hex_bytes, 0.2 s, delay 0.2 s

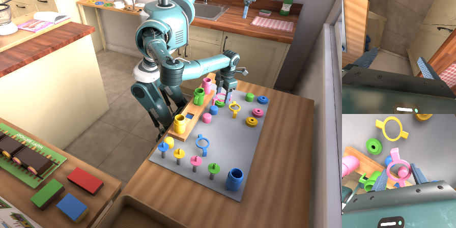R 258 649 832, 1 100 -1, 39 -1 -92, 61. L 484 450 1458, 0 100 0, 32 0 95, 110. Base. Camera 791, 0 68 74, 100 0 0

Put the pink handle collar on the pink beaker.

92E5837847E380350A7D4800800800800800800000800800800
